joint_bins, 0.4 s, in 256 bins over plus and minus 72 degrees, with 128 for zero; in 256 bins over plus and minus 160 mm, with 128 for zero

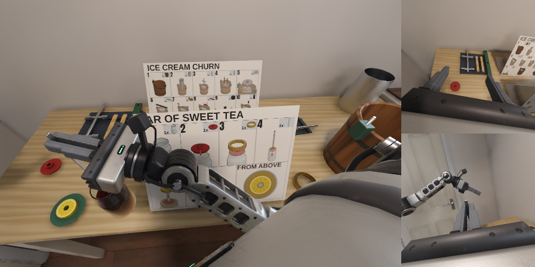R joints 0 5 -39 128 -143 24 -27, 371 89 318, 57 79 24, 81 -59 0, 7. L joints 57 59 -36 93 -95 64 -14, 577 291 331, 63 -46 -62, -59 -81 0, 85. Torso joints 448. Base. Head -29 49. Camera 108 -37 538, 57 -32 -76, -48 -88 0

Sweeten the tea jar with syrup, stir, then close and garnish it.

134 132 147 141 142 148 141 0 128 128 128 128 128 128 128 196 128 128 128 128 128 128
